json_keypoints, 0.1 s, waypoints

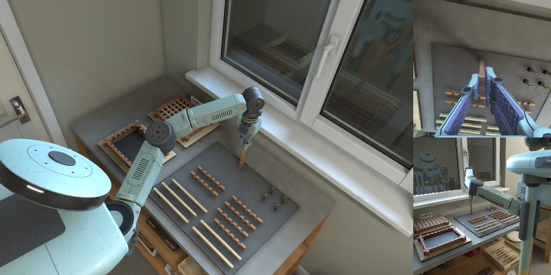R 847 95 176, 0 0 -100, 29 -96 0, 9. Base. Camera 141 -542 1250, 41 52 -75, 81 -58 4
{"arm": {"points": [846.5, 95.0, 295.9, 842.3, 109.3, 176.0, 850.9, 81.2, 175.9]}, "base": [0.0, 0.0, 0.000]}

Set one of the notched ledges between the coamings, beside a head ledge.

{"arm": {"points": [846.4, 95.4, 294.7, 841.8, 104.7, 174.7, 851.1, 86.6, 174.7]}, "base": [0.8, -0.1, 0.000]}
